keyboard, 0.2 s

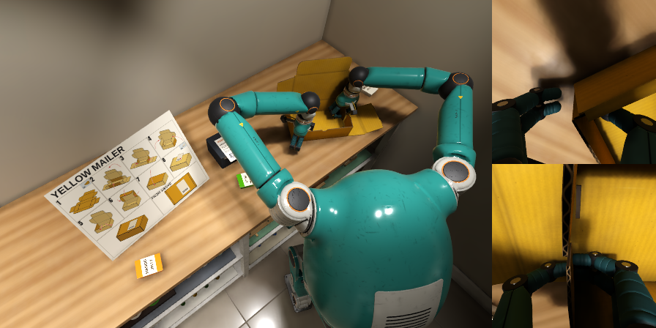R 398 972 857, -2 99 11, -98 0 -21, 0, tips 0 -10 127, 12 5 130, -12 5 129. L 203 957 708, -1 100 7, 36 -6 93, 38, tips 0 30 136, 12 -25 133, -12 -26 136. Base. Camera 976, 0 85 53, 100 0 0

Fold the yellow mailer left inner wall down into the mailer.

L> a6 f1 w3 i4 e13 j2 z19 thumb 0 5 -1 middle 0 1 -2
